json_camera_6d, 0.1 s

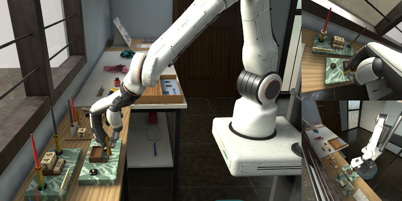R -136 135 894, 1 92 39, -86 -19 47, 3, tips 21 55 176, 33 81 178, 8 78 178, -14 62 80, -31 59 72. Base. Camera 592, -1 -92 -39
{"arm": {"position": [-0.136, 0.135, 0.894], "rotation": [-0.510, 0.345, -0.788, -0.860, -0.190, 0.473], "gripper": 0.003, "thumb": [0.021, 0.055, 0.176], "index": [0.033, 0.081, 0.178], "middle": [0.008, 0.078, 0.178], "ring": [-0.014, 0.062, 0.080], "little": [-0.031, 0.059, 0.072]}, "base": [0.000, 0.000, 0.000]}

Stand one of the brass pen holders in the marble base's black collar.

{"arm": {"position": [-0.163, 0.154, 0.872], "rotation": [-0.486, 0.335, -0.807, -0.874, -0.179, 0.452], "gripper": 0.000, "thumb": [0.021, 0.068, 0.171], "index": [0.032, 0.073, 0.175], "middle": [0.008, 0.072, 0.174], "ring": [-0.015, 0.062, 0.080], "little": [-0.030, 0.059, 0.073]}, "base": [0.000, 0.000, 0.000]}
